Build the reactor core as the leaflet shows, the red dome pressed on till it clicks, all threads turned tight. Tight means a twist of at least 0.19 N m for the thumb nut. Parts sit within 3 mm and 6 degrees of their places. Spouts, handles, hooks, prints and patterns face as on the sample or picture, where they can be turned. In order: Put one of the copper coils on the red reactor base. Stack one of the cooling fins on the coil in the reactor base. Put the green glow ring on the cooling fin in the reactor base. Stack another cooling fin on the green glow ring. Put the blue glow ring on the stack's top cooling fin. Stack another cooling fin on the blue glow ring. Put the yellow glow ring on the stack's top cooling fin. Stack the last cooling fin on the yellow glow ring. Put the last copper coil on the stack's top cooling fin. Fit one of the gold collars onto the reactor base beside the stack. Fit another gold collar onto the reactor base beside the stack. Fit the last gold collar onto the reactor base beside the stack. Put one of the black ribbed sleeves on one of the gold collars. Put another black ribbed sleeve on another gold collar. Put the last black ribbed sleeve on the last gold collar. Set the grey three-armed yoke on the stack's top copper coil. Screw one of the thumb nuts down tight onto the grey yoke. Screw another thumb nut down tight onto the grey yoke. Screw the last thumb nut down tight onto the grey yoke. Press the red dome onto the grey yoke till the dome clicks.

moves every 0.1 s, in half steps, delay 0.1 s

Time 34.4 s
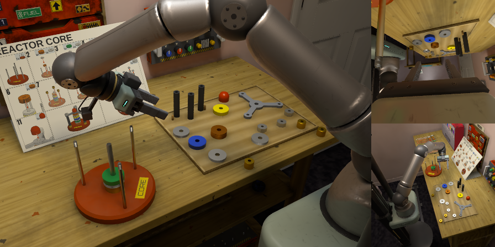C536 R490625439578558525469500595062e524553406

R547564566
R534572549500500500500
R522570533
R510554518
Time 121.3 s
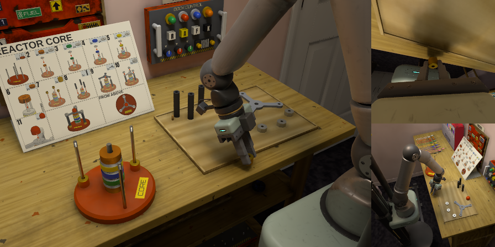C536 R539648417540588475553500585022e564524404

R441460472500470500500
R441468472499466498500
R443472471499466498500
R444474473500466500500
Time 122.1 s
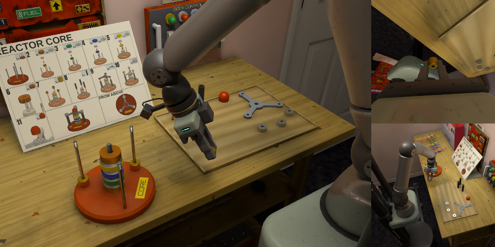C536 R514634404547588498505500600022e556526397

R444474473500466500500
R441474472500464500500
R442474474500466500500
R444474473500466500500
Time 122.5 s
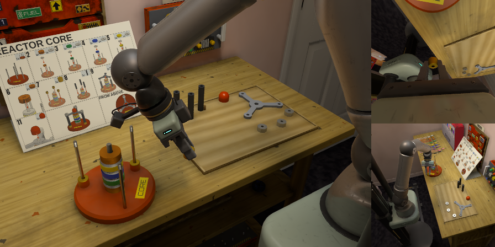C536 R501628398546588510478500598022e550528395

R444474473501466502500
R441474472501464502500
R441476472500464500500
R439474471500466500500
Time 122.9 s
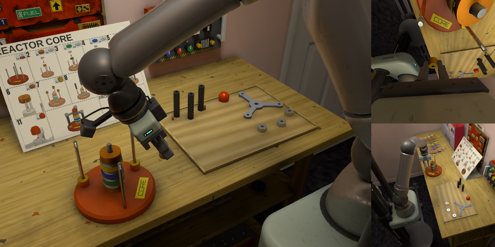C536 R489622392541588522453500588022e544531392

R436472469500468500500
R436476469500476500500
R439484471500484500500
R456498477
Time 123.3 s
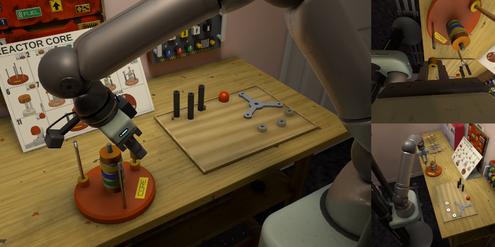C536 R475616385536588530436500576022e535537389

R476508487
R492508496
hold
hold
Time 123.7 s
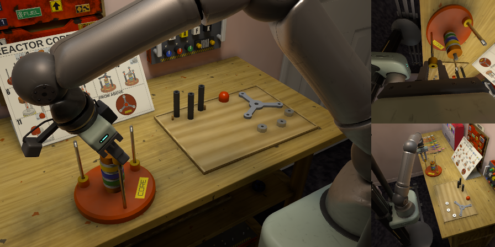C536 R470617382536588531434500575022e532539388

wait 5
R500502500
R500504500
R500508500
R500510500
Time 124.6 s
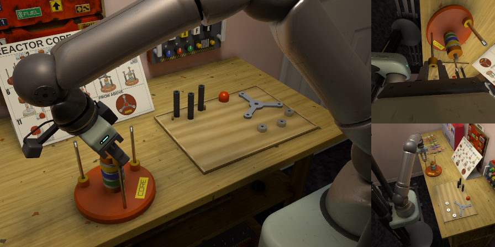C536 R470618382535588531434500575022e532539388

R500512500
R500512500
R498512501
R498510501
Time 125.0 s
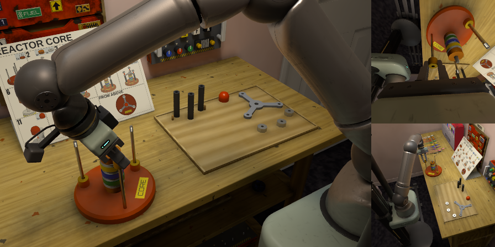C536 R470620382536588531434500575022e531540389

R500510500
R500508500
R500506500
R500500500
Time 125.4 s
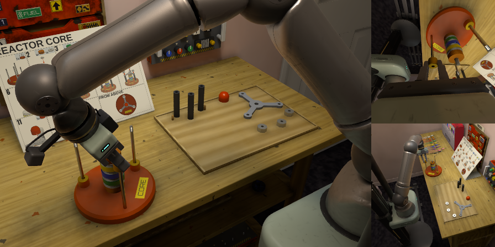C536 R470621382536588531434500575022e531540389

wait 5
R500502500
R500504500
hold
R502504499
hold
R501504497
hold
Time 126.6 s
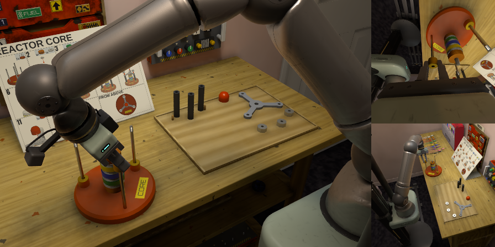C536 R470622382535588531434500575022e531540388

hold
hold
R500510500
R499524503
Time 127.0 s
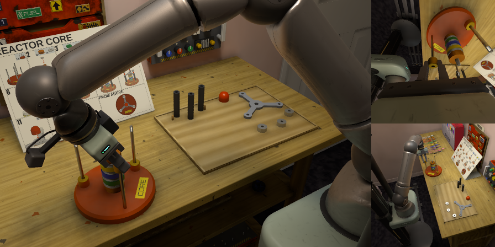C536 R470623382535588531434500575022e531540389

R498546501
R500564500
R500578500
R500582500
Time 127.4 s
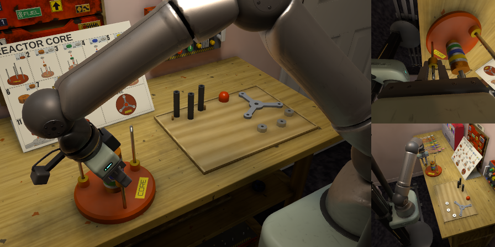C536 R470636382536588531434500575022e526545389

R500572500
R500556500
R500536500
R500520500
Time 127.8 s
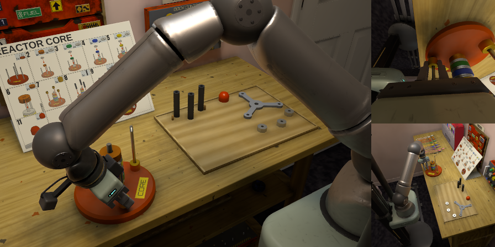C536 R470649382536588531434500575022e522550390

R500508500
R500504500500500500515
hold
hold
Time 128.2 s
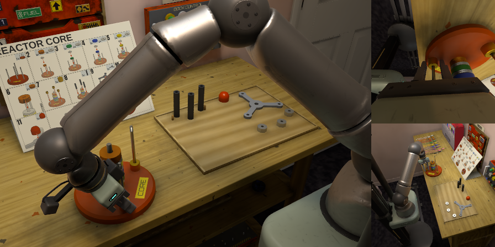C536 R470650382536588531434500575037e521550390

hold
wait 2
R500484500
R500464500
R500436500499500503500
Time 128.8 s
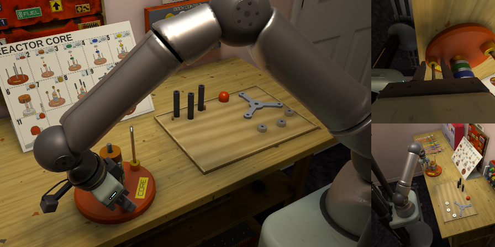C536 R470646382536588531434500575037e523549389

R498412501
R501398502498500505500
R503400508494500506500
R516410533492500507500
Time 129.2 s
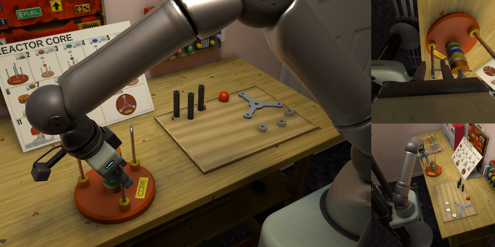C536 R470625382532590528434500575037e532539389

R527430558493500509500
R536458579493500509500
R540484590493500509500
R542502596491500510500
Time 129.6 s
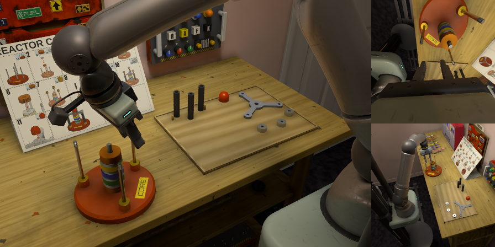C536 R477615399525594523434500575037e547530395

R544508597491500510500
R544510595493500509500
R542510596493500509500
R542510596493500509500
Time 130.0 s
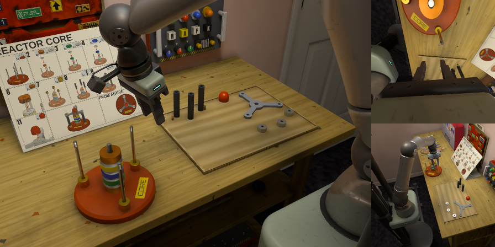C536 R486617420518597516434500575037e558525400

R544512595493500509500
R544510595493500509500
R544510597493500511500
R543510597493500511500
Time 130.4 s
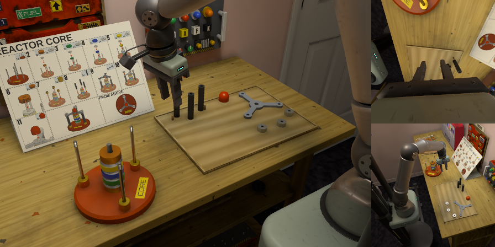C536 R496620442511599510434500575037e566524406

R541510594493500509500
R542510596493500509500
R544512597493500509500
R544514595493500509500
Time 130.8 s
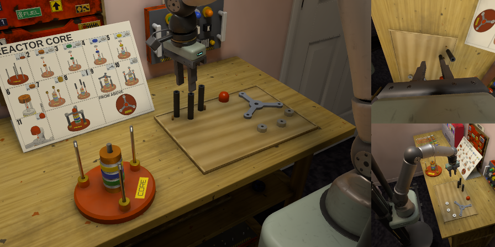C536 R505622463504600504434500575037e570526414

R541518594494500508500e522522556
R537526582
R532534567499500503500
R518534540
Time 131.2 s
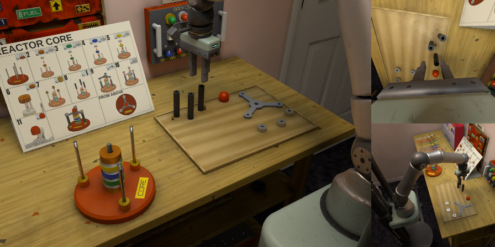C536 R513628482500600500434500575037e574531426

R508528518
R501514504
hold
R500500500
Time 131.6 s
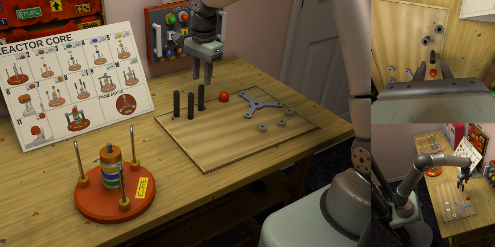C536 R514632484500600500434500575037e573533428

hold
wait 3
R500514500
R500530500
R500546500
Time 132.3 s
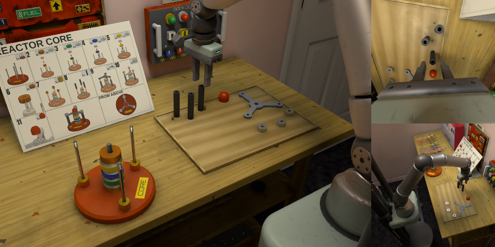C536 R514635484500600500434500575037e573534429

R502552499
R502542499
R500526500
R499512498
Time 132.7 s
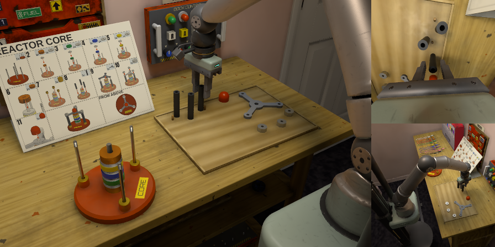C536 R514644484500600500434500575037e571537432

hold
hold
R500500500500500500463
hold
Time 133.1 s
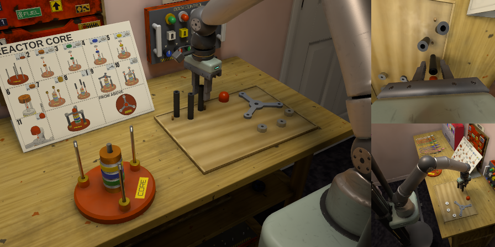C536 R514644484500600500434500575032e571537432

hold
hold
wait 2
R500486500
R498466501
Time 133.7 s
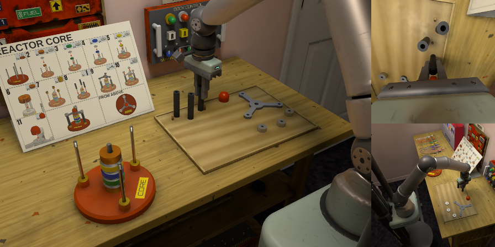C536 R514644484500600500434500575017e571536432

R497438497
R492418490
R479408476
R465414459
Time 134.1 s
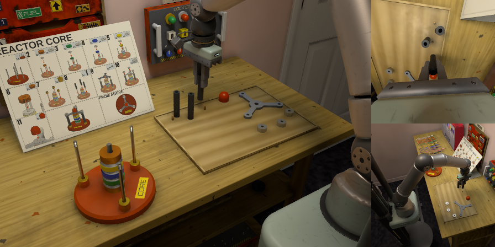C536 R513629482500600501434499575017e573531425

R450428443
R443442435
R437452429
R436462425
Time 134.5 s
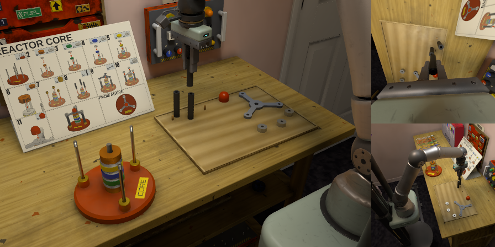C536 R502614469500600501434499575017e571527417

R434472421
R432476422
R431480423
R432484420
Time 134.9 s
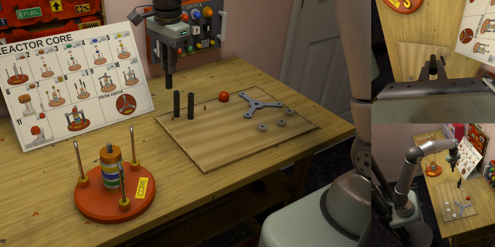C536 R487607452500600501434499575017e565527412

R432488420
R432490420
R430494421
R429494419
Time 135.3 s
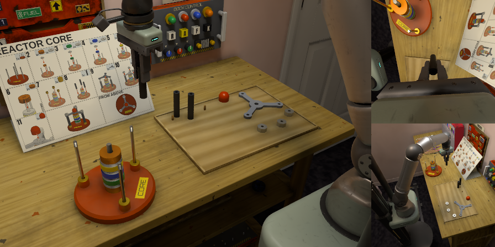C536 R472605434500600501434500575017e556529409

R431496418
R430498421
R430500421
R432500420
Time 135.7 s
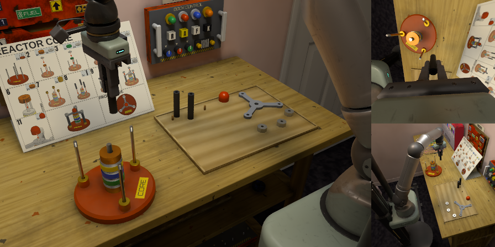C536 R457604415500600501434500575017e544534405

R439504428
R447512440
R465518461
R482518479
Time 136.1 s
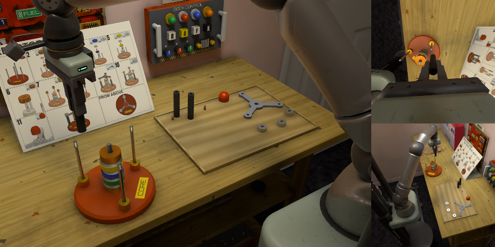C536 R444606400500600501434500575017e534540401

hold
R499504498
hold
R500500500
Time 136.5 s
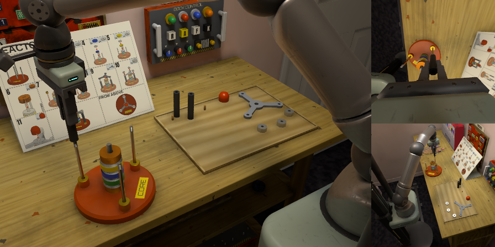C536 R443608398500600501434500575017e533541400

hold
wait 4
R502504499
R501508497
R500510500
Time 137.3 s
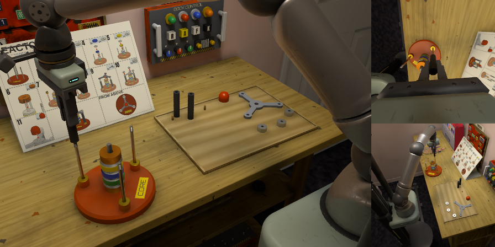C536 R443608398500600500434500575017e533541401

R500512500
R500512500
R500510500
R500512500
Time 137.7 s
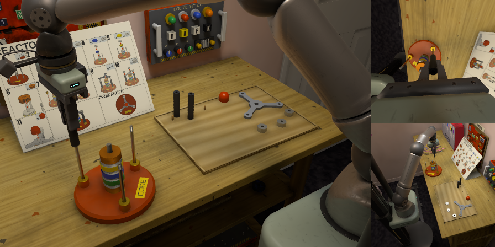C536 R443611398500600500434500575017e533541401

R500512500
R500508500
hold
hold
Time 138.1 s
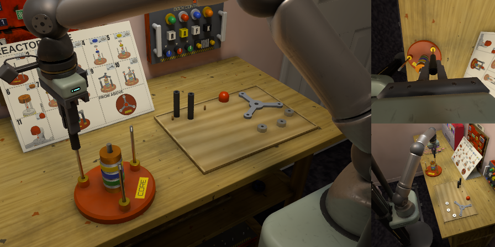C536 R443613398500600500434500575017e533542401

R500514500
R500530500
R498554501
R500574500
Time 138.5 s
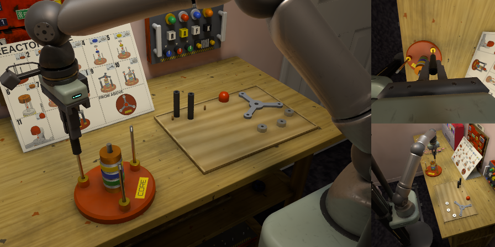C536 R443619398500600500434500575017e532543402

R500576500
R500564500
R500544500
R500528500
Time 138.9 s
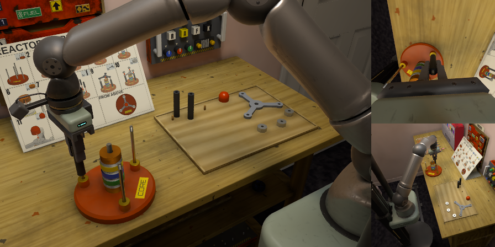C536 R443634398500600500434500575017e529546403

R500512500
R500504500500500500514
R500500500
hold
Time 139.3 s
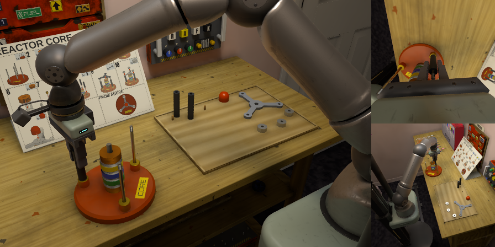C536 R443635398500600500434500575031e528547403

hold
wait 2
R504486505
R509472514500500500506
R528466537500502500500
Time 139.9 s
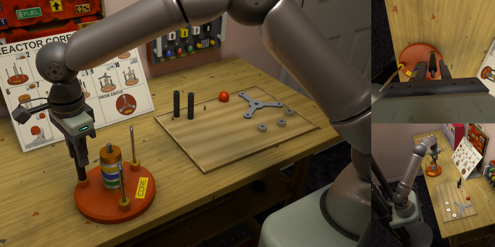C536 R444632400500600501434499575033e530545404

R545470563
R556476580500504500500
R559486585499506498500
R563492588499508498500
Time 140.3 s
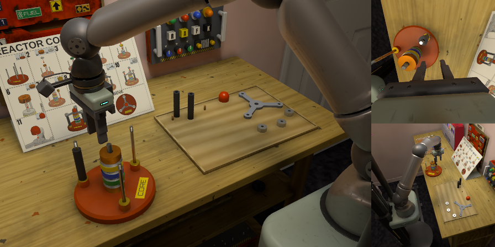C536 R455627416500600500436500577037e540539409

R563496588500508500500
R563496588500506500500
R560496587500506500500
R560496587500506500500
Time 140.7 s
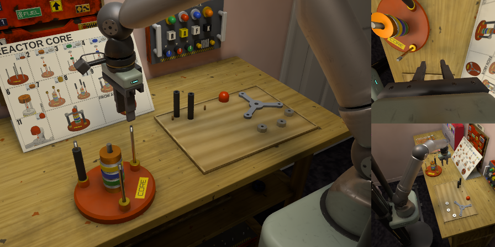C536 R469626436500600500441500580037e550535415

R563496588500508500500
R563494588500508500500
R563496588500506500500
R562500586500506500500
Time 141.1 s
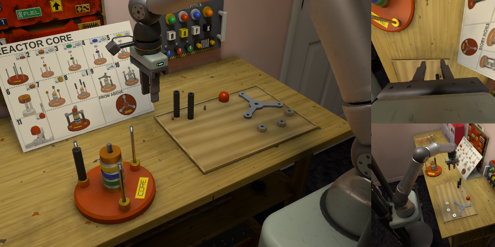C536 R482625456500600500445500583037e559533420

R559504585500506500500
R554514576500504500500e525512534
R545526563
R527530539502502499500
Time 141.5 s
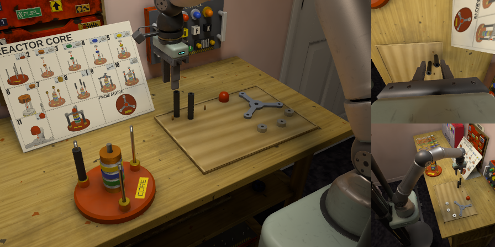C536 R494628473499600499447500585037e564535426

R510524518
R503514503
hold
hold
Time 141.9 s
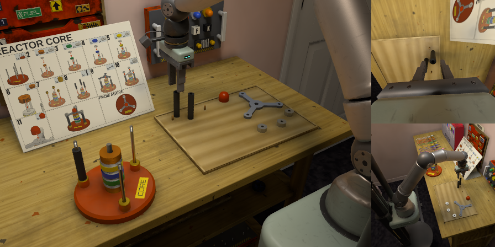C536 R495631475500600500448500585037e564536428

R498500501
hold
hold
hold
R500514500
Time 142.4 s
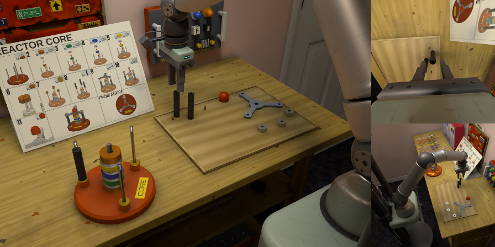C536 R495632475500600500448500585037e564536428

R501530502
R501546502
R502552499
R500542500
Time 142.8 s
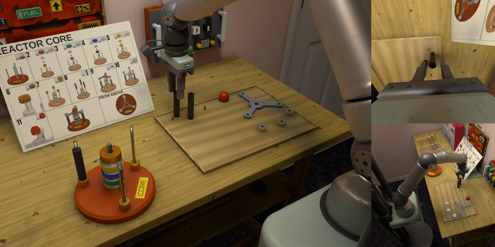C536 R496641475500600500448500585037e562539431

R500526500
hold
R500504500
hold
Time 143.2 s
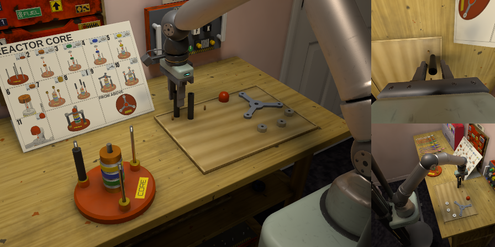C536 R495644475500600500448500585037e561540432

R500500500500500500463
hold
hold
hold
hold
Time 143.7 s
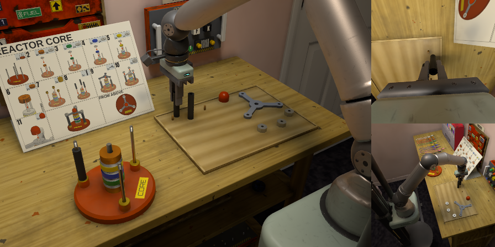C536 R495644475500600500448499585017e561540432

hold
R500484500
R499466498
R493446481
R488434460
